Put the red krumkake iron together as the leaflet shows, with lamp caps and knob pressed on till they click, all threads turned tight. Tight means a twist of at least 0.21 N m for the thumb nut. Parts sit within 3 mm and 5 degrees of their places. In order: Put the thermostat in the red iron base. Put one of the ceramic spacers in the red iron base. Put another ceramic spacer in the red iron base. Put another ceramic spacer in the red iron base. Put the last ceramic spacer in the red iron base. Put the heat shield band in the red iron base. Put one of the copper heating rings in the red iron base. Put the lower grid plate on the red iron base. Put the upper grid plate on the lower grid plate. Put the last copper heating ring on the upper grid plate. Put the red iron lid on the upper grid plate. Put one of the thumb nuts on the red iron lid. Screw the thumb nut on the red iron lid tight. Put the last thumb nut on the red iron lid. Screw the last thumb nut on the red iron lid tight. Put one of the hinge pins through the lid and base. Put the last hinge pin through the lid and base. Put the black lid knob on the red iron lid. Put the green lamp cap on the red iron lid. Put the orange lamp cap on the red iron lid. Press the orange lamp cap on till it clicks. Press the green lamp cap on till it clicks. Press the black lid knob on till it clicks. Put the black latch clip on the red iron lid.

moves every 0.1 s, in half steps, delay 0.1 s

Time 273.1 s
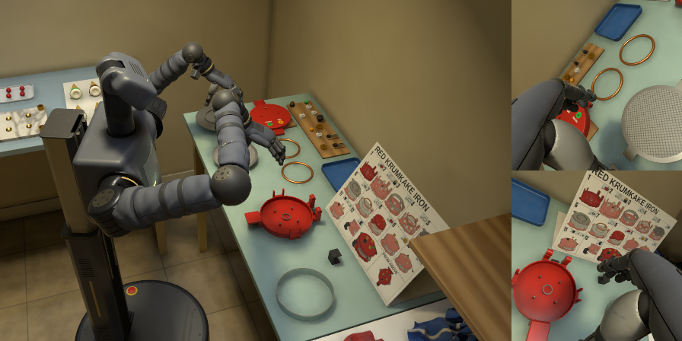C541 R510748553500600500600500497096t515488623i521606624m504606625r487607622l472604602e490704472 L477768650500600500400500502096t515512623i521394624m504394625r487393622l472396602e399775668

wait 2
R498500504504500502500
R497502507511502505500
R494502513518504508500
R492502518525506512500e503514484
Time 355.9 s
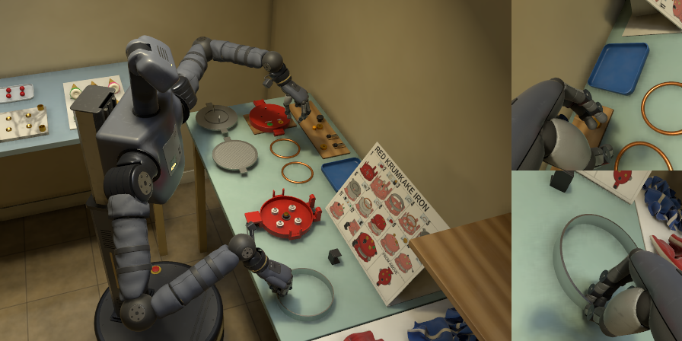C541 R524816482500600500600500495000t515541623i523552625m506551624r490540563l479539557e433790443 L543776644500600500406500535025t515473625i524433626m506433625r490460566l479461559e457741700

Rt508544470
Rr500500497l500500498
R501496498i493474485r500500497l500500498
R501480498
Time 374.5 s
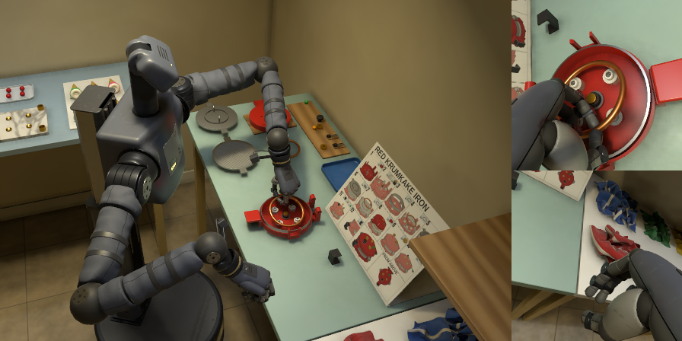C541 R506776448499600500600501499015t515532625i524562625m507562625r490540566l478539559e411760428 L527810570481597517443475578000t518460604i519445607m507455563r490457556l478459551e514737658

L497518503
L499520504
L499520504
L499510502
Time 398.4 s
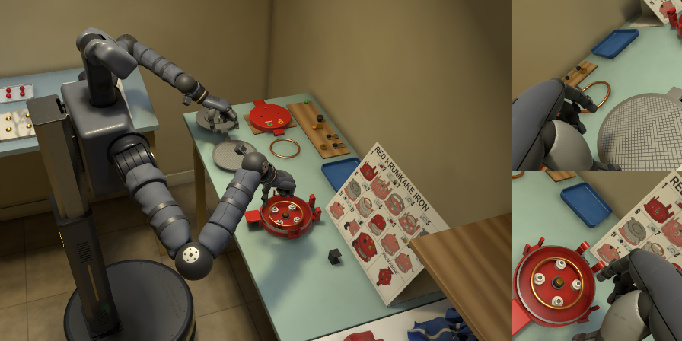C541 R522781546498600504583500555046t515506625i515591626m506544574r490540566l478539559e472763464 L480795649524596483403524501045t515493624i515410625m506457574r490460566l479461560e382746709

R466534599509510504500t500512500i500489500 L501526536489470519500t500489500i500512500
R464534597508510503500t500503500i500488500 L500526537489470519500t500497500i500510500
R462534596508510503500t500502500i500488500 L501524536490474517500t500499500i500505500
R464534595509510504500t500501500i500495500 L501522533491476516500t500499500i500504500
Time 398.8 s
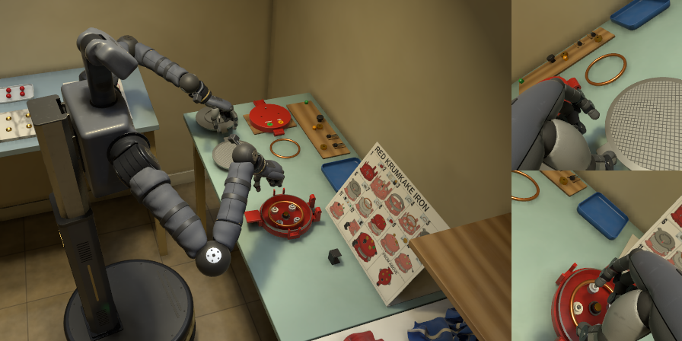C541 R516788565495599510587499549030t515518625i515581626m506544574r490540566l478539559e480775477 L480800656515597479403511480026t515481624i515423625m506457574r490460566l479461560e383747708

R465532596508510506500i500496500 L500516524493482513500i500503500
R465534596508510506500t500499500i500499500 L499510514496488509500t501487498i502515497m500500498r500500498l500500498
R465534596509510504500t500507499i500490499m500500499r500500499l500500499 L501506508t500497500i500504500m500499500r500500499l500500499
R465534593508510503500t500502500i500499500m500499500r499500500l501500500 L500502503499498502500t499501500i499497500m500500501
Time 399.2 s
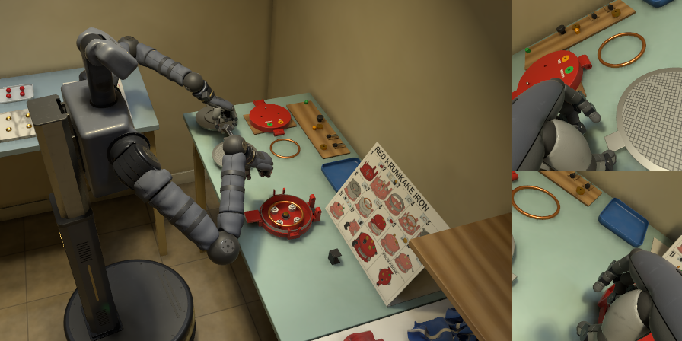C541 R508795586493598516590500543026t515518625i515574626m506544574r490540566l478539559e484787497 L480804662509597476406501467020t515479624i516430625m506457574r490460566l479461560e384747708

R465530589508508503500t500509499i500492499m500500499r500500499l500500499 Lt499506501r500500501l500500501
R470528579508508503500t500499500i500504500m500500501r500500501l500500501
R477522562506508502500 Lt500501500
R485514541
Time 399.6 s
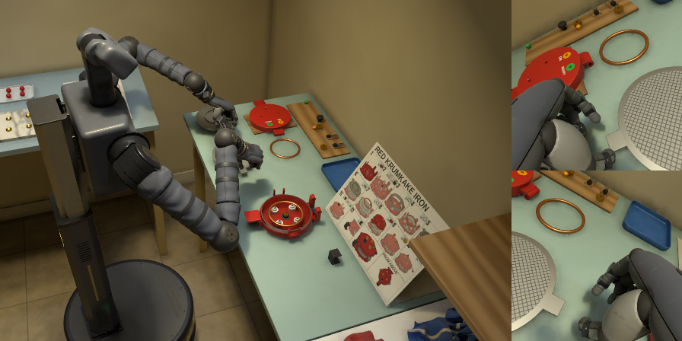C541 R501802605491597522593500536017t515524624i515569625m506543573r490540565l478539559e483796515 L480804662509597475406500466022t515480624i515427625m506457575r490460566l478461560e384748708

R493508520502502501500
hold
R498500499502500501500
hold
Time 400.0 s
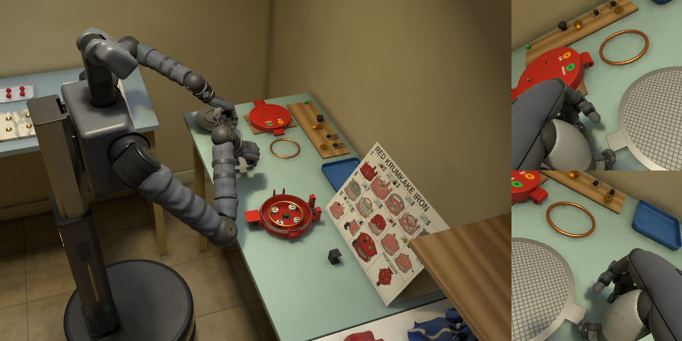C541 R499804611491597524594500534023t515521624i515573625m506544574r490540566l478539560e482798521 L480804662509597475406500466023t515479624i515427625m506457575r490460566l478461560e384748708

R500502500 L500502500
R498514499 L500514500
R498530499 L498530499
R498538499 L498538499501500498500
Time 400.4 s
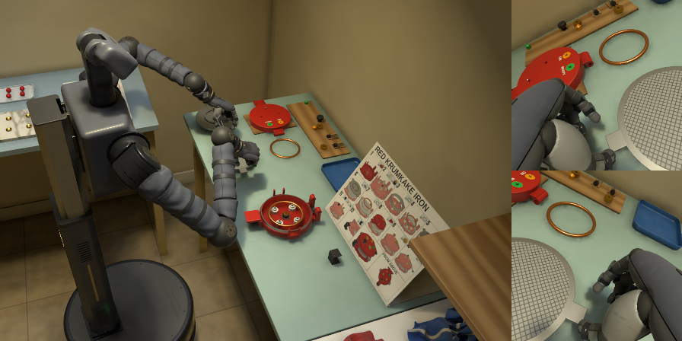C541 R498806611491597524594500534023t515521624i515573625m506544574r490540566l478539560e481799519 L480806662509597475406500466023t515479624i515427625m506457575r490460566l478461560e384749708

R498540499 L500540500e504510498
R497536498 L500536500
R498528499 L500526500
R500514500 L500514500
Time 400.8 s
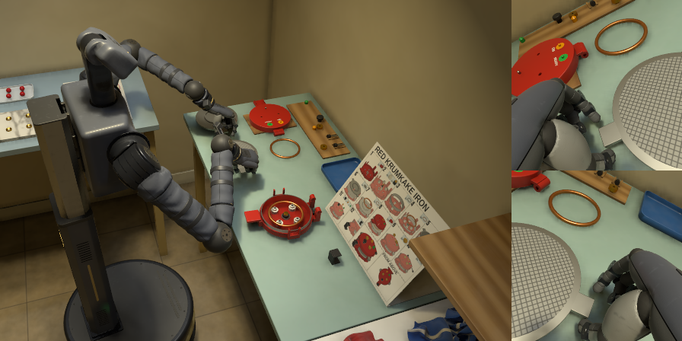C541 R498813611491597524594500534023t515521624i515573625m506544574r490540566l478539560e478801517 L480813662509597476406501466023t515480624i515427625m506457575r490460566l478461560e385751708

L500504500
hold
Rt500504500i500497500 Lt500496500i500503500
Rt500505500i500496500 Lt500495500i500504500
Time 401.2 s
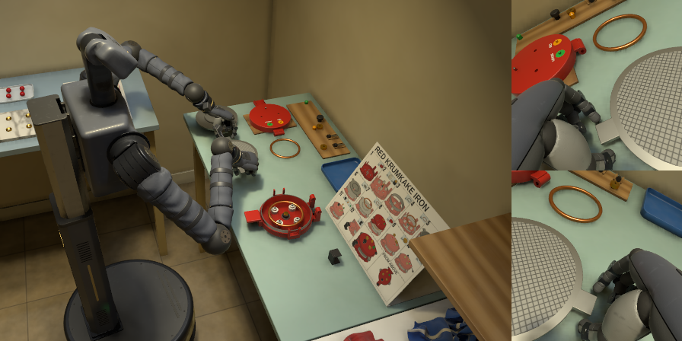C541 R498815611491597524594500534023t515521624i515573625m506544574r490540566l478539560e478801516 L480815662509597476406501466023t515480624i515427625m506457575r490460566l478461560e385752708

hold
Rt500504500i500496500 Lt500496500i500504500
Rt500504500i500496500 Lt500497500i500504500
Ri500496500 Lt500497500i500504500
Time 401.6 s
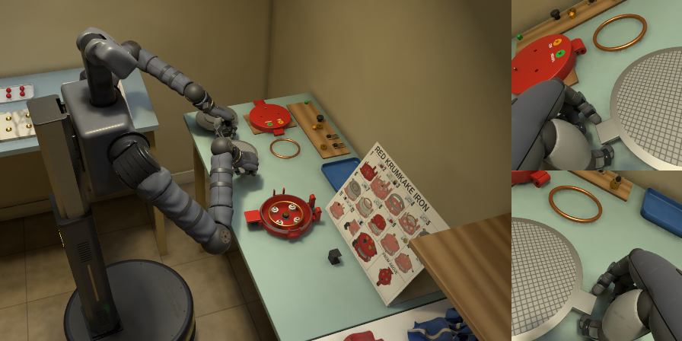C541 R498815611491597524594500534015t515526624i516569625m506543574r490540566l478539560e478801516 L480815662509597476406501466015t515474624i515431625m506457574r490460566l478461560e385752708

Rt499504500i499496500 Lt500497500i500504500
Rt499500500i499500500 Lt500496500i500504500
Rt501515496i502485496m500500498r500500498l501500499 Lt501495499i501506499
Rt503529488i505471488m500500497r500500497l501500497 Lt502479493i503521493m500500497r500499498l501500498
Rt505539481i507462481m500500497 Lt504466485i506534484r500500497l501500497
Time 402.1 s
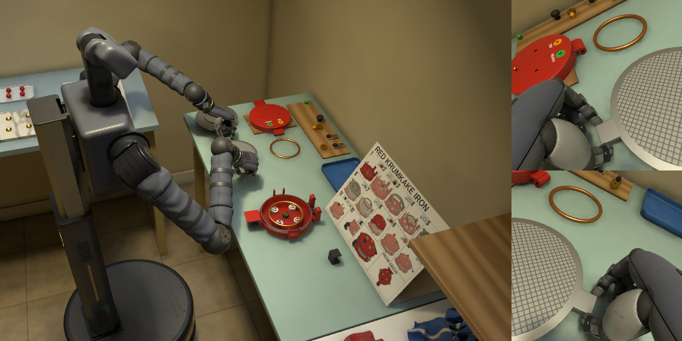C541 R498815611491597524594500534010t515530624i515566625m506544573r490540566l479539559e478801516 L480815662509597476406501466011t515471624i515434626m506457574r490460566l478461560e385752708

Rm500500497r500500497l501500497 Lt504462481i507537480m500500497
Ri506462480m500500497r500500497l501500497 Lt505461481i508538480m500500497r500500497l501500497
Rm500500497 Lm500500497r500500497
Rt505537481i507462480m500500497r500500497l500500498 Lm500500497l500500498
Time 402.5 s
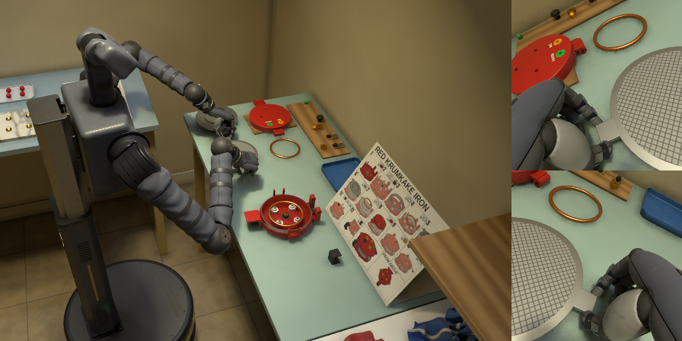C541 R498815611491597524594500534008t515531624i515565625m506544569r490540561l479539555e478801516 L480815662509597476406501466008t515470624i515436625m506456570r491460562l479461556e385752708

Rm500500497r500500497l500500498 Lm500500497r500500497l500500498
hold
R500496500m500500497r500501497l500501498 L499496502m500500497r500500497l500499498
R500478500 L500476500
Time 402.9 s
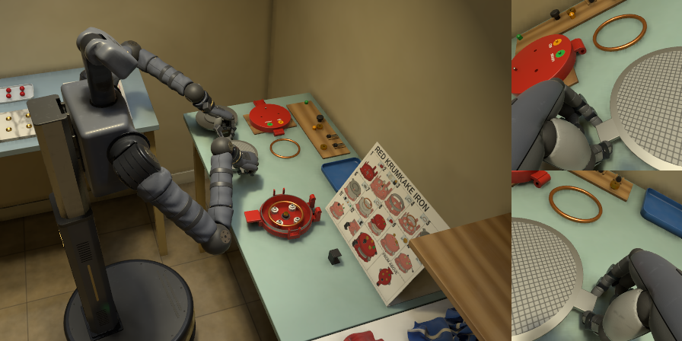C541 R498815611491597524594500534008t515531624i515565625m506544566r490540559l479539553e478801516 L480815662509597476406501466008t515469624i515436625m506456567r491460559l479461554e385752708

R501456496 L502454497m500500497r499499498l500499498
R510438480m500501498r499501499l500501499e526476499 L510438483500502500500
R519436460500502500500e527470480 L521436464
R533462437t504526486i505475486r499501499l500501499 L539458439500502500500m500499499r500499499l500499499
